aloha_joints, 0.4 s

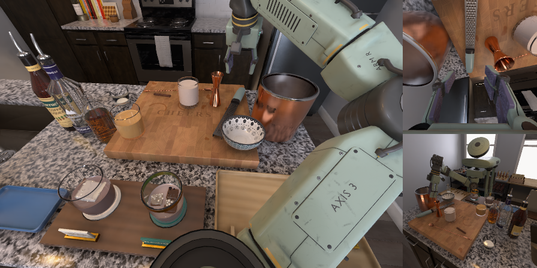R joints 55 117 -68 86 98 -99 55, 789 -76 206, 36 -12 -92, 32 95 0, 62. Torso joints 611. Base. Head 5 45. Camera 237 7 429, 71 6 -71, 9 -100 0
[0.965, 2.036, -1.189, 1.505, 1.706, -1.728, 0.953, 0.52, 0.611, 0.000, 0.000, 0.000, 0.088, 0.784]

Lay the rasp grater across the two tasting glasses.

[0.848, 1.963, -1.288, 1.318, 1.706, -1.775, 0.866, 0.40, 0.610, 0.000, 0.000, 0.000, 0.089, 0.783]
